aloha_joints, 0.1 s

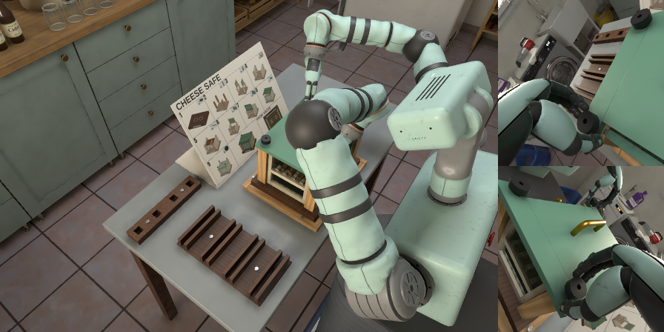R joints 105 76 -82 80 -73 108 62, 521 -260 212, 0 0 -100, -37 93 0, 34, tips 13 17 104, 20 62 105, 5 63 105. L joints 149 23 -96 105 -99 121 -57, 352 -27 212, 0 0 -100, -40 -92 0, 34, tips 13 -16 104, 20 -63 105, 6 -62 105. Torso joints 165. Base. Camera 127 565 917, 40 -52 -76, -79 -61 0
[2.595, 0.401, -1.678, 1.834, -1.728, 2.117, -0.989, 0.42, 0.013, -0.016, 0.104, 0.020, -0.063, 0.105, 0.006, -0.062, 0.105, 1.839, 1.324, -1.427, 1.402, -1.276, 1.884, 1.085, 0.42, 0.013, 0.017, 0.104, 0.020, 0.062, 0.105, 0.005, 0.063, 0.105, 0.165, 0.000, 0.000, 0.000]

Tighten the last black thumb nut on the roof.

[2.522, 0.366, -1.696, 1.670, -1.629, 2.269, -0.763, 0.43, 0.013, -0.015, 0.104, 0.020, -0.063, 0.105, 0.006, -0.062, 0.105, 1.938, 1.164, -1.574, 1.231, -1.481, 2.281, 0.435, 0.43, 0.013, 0.016, 0.104, 0.020, 0.063, 0.105, 0.006, 0.063, 0.105, 0.166, 0.000, 0.000, 0.000]
